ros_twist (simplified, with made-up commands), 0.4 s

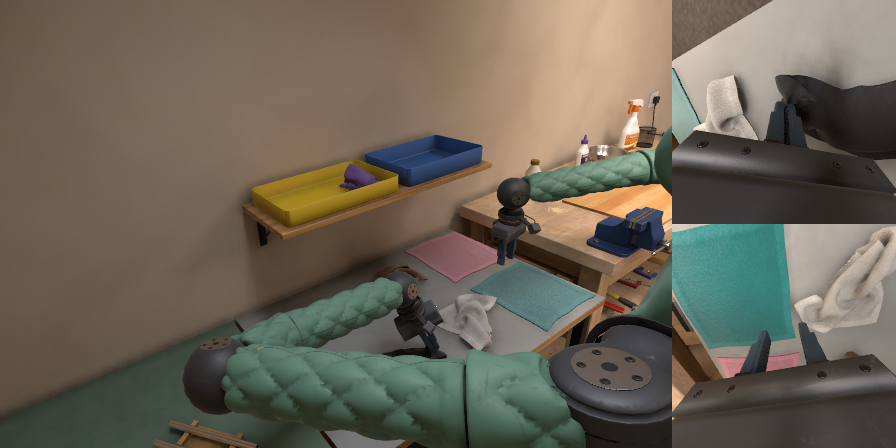R 620 -362 162, 0 0 -100, -9 100 0, 40. L 575 -10 53, -20 -38 -90, 43 79 -43, 3. Camera -49 678 856, 75 -50 -43, -57 -82 -6

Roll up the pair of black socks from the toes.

right_twist: {linear: {x: 0.000, y: 0.000, z: 0.000}, angular: {x: 0.00, y: 0.00, z: 0.00}}
right_gripper: {position: 0.041}
left_twist: {linear: {x: 0.029, y: 0.053, z: -0.010}, angular: {x: -0.56, y: 0.30, z: 0.00}}
left_gripper: {position: 0.004}
